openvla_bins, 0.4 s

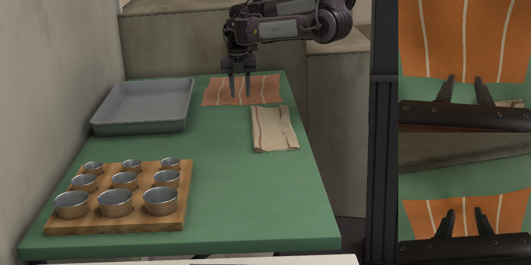R 167 -237 2033, 8 93 35, 99 -3 -13, 37. L 133 -127 1755, 8 93 36, 99 -3 -14, 37. Base. Camera 556, -8 -93 -36

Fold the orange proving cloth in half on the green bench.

129 139 132 128 128 128 86 129 140 133 128 128 128 85 128 128 128
